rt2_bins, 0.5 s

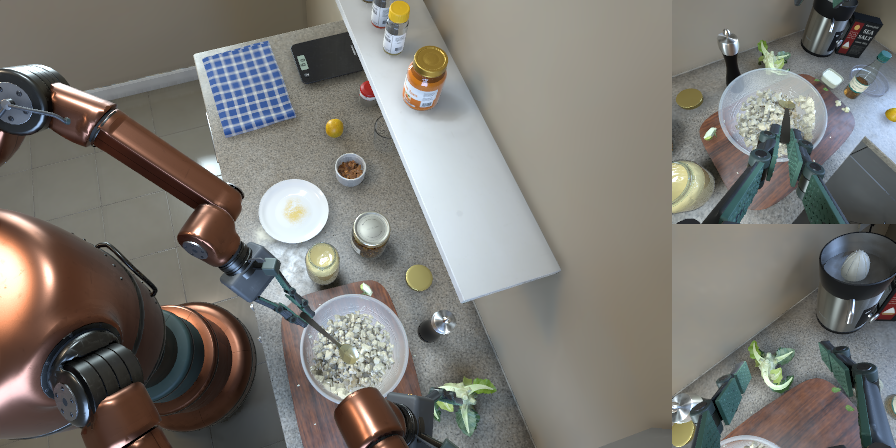R 221 -810 284, 21 -61 -77, -94 -33 0, 92. L 281 -461 262, -8 -71 -70, -99 13 -1, 12. Camera 177 -589 1156, 32 17 -93, 47 -88 1

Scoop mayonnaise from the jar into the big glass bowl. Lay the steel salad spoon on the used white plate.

0 128 128 128 128 128 128 85 179 188 134 109 130 128 254
